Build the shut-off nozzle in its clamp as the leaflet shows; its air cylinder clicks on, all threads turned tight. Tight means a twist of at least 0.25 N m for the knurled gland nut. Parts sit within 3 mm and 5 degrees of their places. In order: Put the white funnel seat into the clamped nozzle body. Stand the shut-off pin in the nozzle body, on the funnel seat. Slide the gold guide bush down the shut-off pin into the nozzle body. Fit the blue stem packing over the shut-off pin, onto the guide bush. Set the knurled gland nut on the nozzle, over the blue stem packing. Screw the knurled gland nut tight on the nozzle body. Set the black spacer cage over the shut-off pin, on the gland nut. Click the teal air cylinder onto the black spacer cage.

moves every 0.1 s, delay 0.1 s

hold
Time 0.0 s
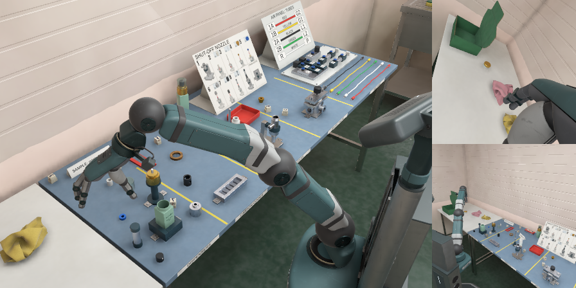C537 R435668420500600500402500482096t515488623i524605624m506606625e537664442

hold
Ri501500500
Ri502500500m501500500
Rm502500500
Rm502500500
hold
Ri501500500
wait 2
R500498500e500498500
R500493500e500493500
R500486500e500486500
R500479500e499481500
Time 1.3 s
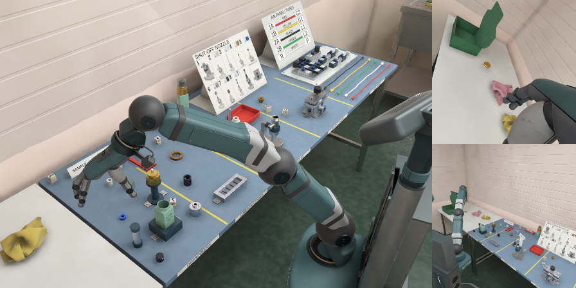C537 R435667420500600500402500482096t515488623i524605624m506606625e536663442

R500474500e495481499
R500473500e494483499
R500474500e494483499
R500477501e498480500
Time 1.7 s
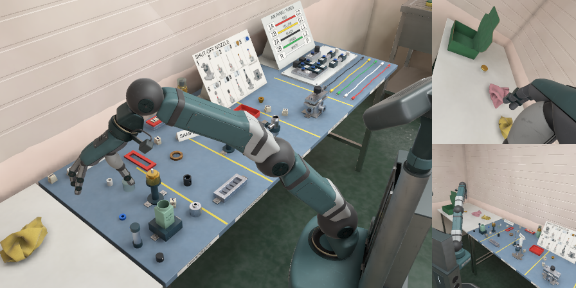C537 R435655420500600500402500482096t515488623i524605624m506606625e535655442

R500479501e500478500
R500479500e501478500
R500479500e501477500
R500479500e501477500
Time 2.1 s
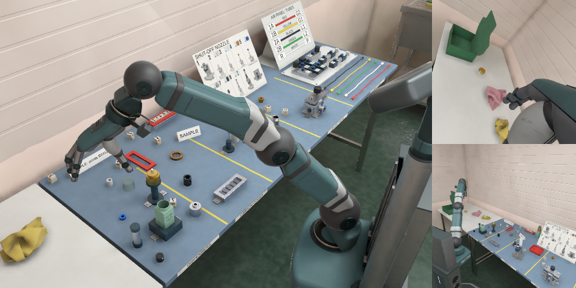C537 R435646420500600500402500482096t515488623i524605624m506606625e534647442

R500478500e501477500
R500478500e500478500
R500478500e500478500
R500482500e505474501
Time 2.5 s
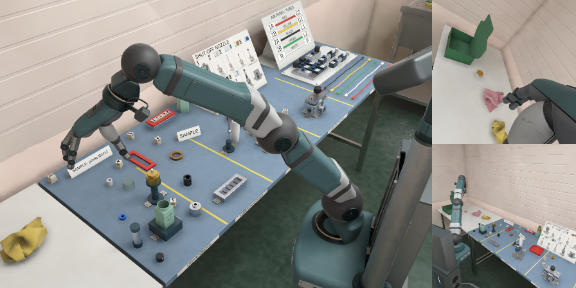C537 R435637420500600500402500482096t515488623i524605624m506606625e534637442

R500488500e509475502
Re506485501
hold
hold
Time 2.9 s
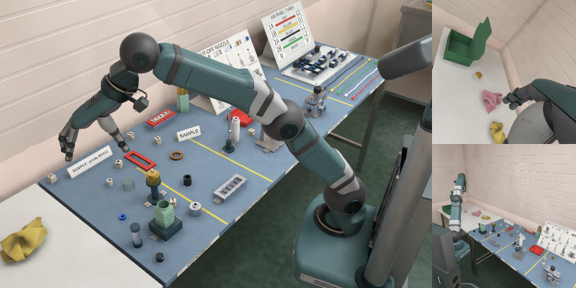C537 R435633420500600500402500482096t515488623i524605624m506606625e537628442

hold
R501499501
B500500499
B500500495
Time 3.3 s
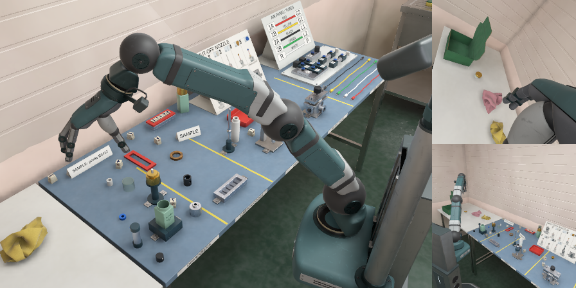C537 R435633420500600500402500482096t515488623i524605624m506606625e537629442

B500500486
B500500475
B500500465
R500500501 B500500457
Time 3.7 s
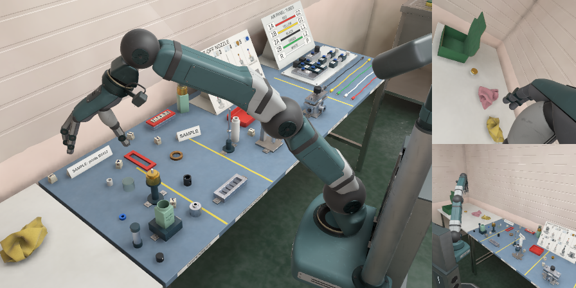C537 R434633428500600500401500487096t515488623i524605624m506606625e537629445

R500500501 B500500449
B500500440
R500499502 B500500433
B500500428
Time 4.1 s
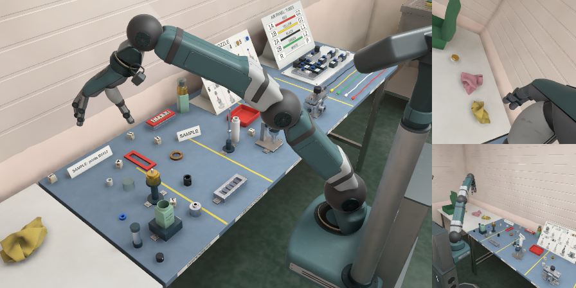C537 R434633454500600500400500502096t515488623i524605624m506606625e537628454

B500500424
B500500420
B500500417
B500500415
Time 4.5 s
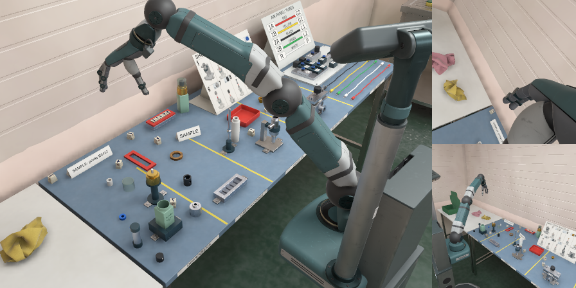C537 R440633492500600500403500525096t515488623i524605624m506606625e540629468

B500500415
B500500415
B500500417
R501500501 B500500421
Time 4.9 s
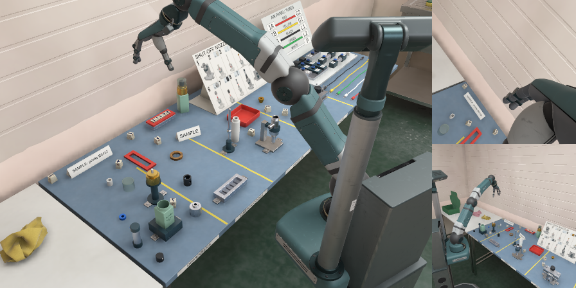C537 R456633530500600500412500548096t515488623i524605624m506606625e548629482

B500500425
B500500431
R500500500 B500500438
B500500445
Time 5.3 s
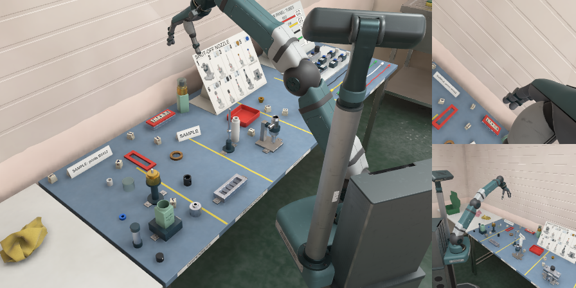C537 R477633559500600500424500565096t515488623i524605624m506606625e557629493

R500500499 B500500453
B500500461
R500499499 B500500470
B500500480
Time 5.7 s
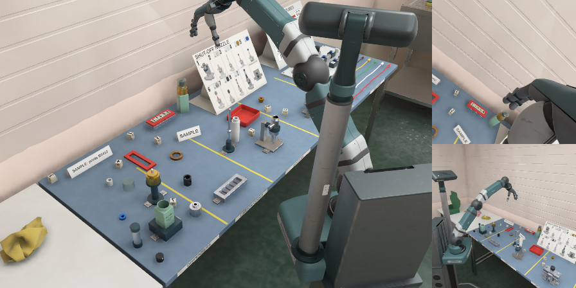C537 R493633574500600500433500574096t515488623i524605624m506606625e564628499

hold
R499500499 B505500505
B517500522
B532501541
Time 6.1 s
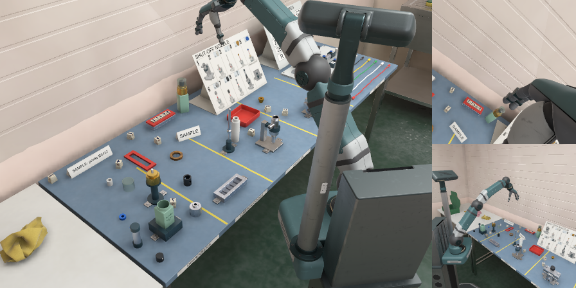C537 R494632576500600500434500575096t515488623i524605624m506606625e566629501

R499502504 B544502556
R498501501 B550503563
B549503561
B543502553
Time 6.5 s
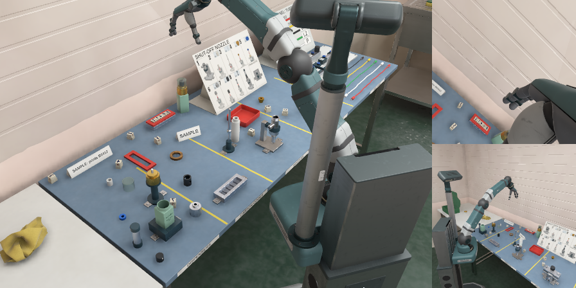C537 R471633575500600500423500564096t515488623i524605624m506606625e555629511

R501500500 B531501537
B515500519
R502498499
hold
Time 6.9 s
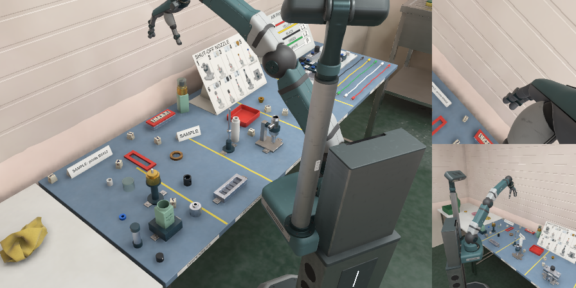C537 R458633574500600499417501556096t515488623i524605624m506606625e546629518

hold
R500501502
hold
hold
